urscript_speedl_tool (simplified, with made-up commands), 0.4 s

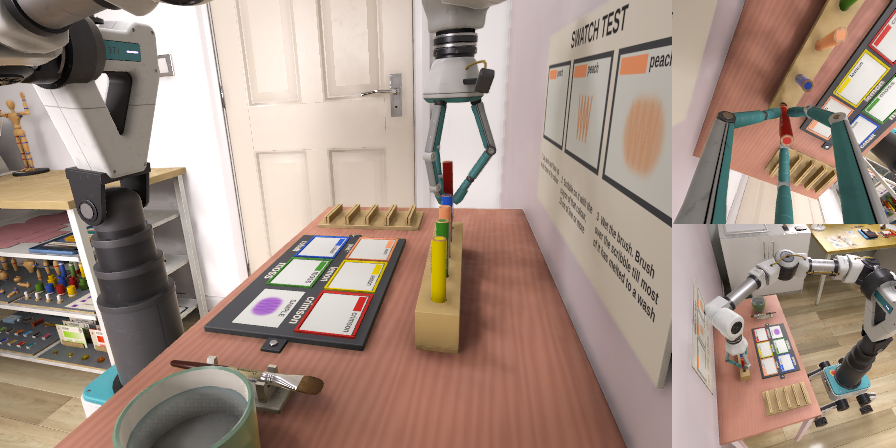R 166 165 615, -2 100 1, -95 -2 30, 10, tips 0 -11 199, 10 6 199, -10 6 200. Camera 1024, -2 31 95, 100 7 0

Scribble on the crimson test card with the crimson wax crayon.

speedl(in_tool([0.178, 0.104, -0.010, -0.01, 0.00, 0.00]), a=5)
rq_move(255)
set_thumb([0.000, 0.000, 0.000])
set_index([0.000, 0.000, 0.000])
set_middle([0.000, 0.000, 0.000])
